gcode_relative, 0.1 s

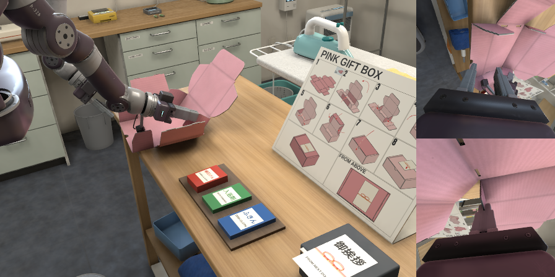R 556 -29 72, 88 -17 -44, 18 98 -3, 2. L 376 139 85, 55 -39 -74, 78 -8 62, 40. Base. Camera 122 -992 596, 39 78 -50, 87 -48 -7

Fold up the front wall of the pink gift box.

T1 G91 G1 X0.3 Y-0.1 Z-0.8 A0.0 B0.0 C0.0 S25.5
T2 G91 G1 X0.7 Y0.0 Z-0.3
